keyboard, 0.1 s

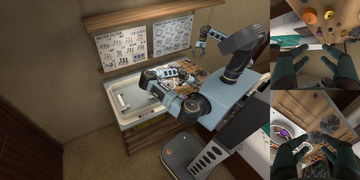R 535 650 1035, -8 98 -16, 91 0 -41, 33, tips 19 -24 131, 19 24 131, -19 24 131, -19 -24 131. L 449 712 729, 80 60 4, -5 1 100, 33, tips 19 25 131, 19 -24 131, -19 -24 131, -19 24 131. Base. Camera 828, -4 72 70, 100 6 0

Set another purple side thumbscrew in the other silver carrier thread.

L> d11 f3 w4
